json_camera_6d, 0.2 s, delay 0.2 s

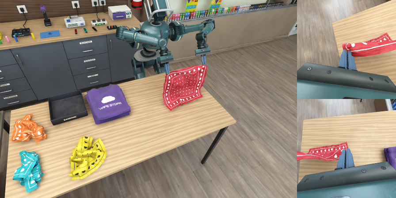R 139 -196 1314, 19 95 23, -85 28 -46, 2. L 439 -276 1415, 20 96 22, -97 16 19, 2. Base. Camera 1102, 6 -69 -72
{"right": {"position": [0.139, -0.196, 1.314], "rotation": [0.499, 0.110, -0.860, -0.845, 0.280, -0.455], "gripper": 0.002}, "left": {"position": [0.439, -0.276, 1.415], "rotation": [-0.149, 0.249, -0.957, -0.968, 0.159, 0.192], "gripper": 0.002}, "base": [0.000, 0.000, 0.000]}

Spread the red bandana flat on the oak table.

{"right": {"position": [0.117, -0.197, 1.372], "rotation": [0.514, 0.195, -0.835, -0.843, 0.292, -0.451], "gripper": 0.000}, "left": {"position": [0.418, -0.278, 1.473], "rotation": [-0.150, 0.328, -0.933, -0.975, 0.105, 0.194], "gripper": 0.000}, "base": [0.000, 0.000, 0.000]}
